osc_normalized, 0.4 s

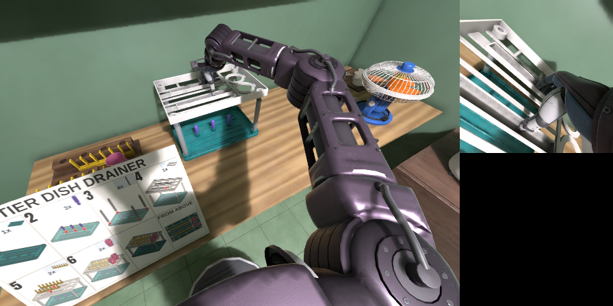R 677 -214 223, 0 -1 -100, 100 2 0, 67, tips 13 -1 104, 18 78 106, 3 79 105, -10 79 102, -23 75 92. Base. Camera 121 -35 563, 56 -27 -78, -43 -90 0

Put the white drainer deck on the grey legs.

[-0.002, -0.001, -0.047, -0.008, -0.003, 0.000, -0.30, 0.000, 0.000, 0.000, 0.000, 0.000, 0.000, 0.000, 0.000, 0.000, 0.000, 0.000, 0.000, 0.000, 0.000, 0.000, 0.000, 0.000, 0.000]
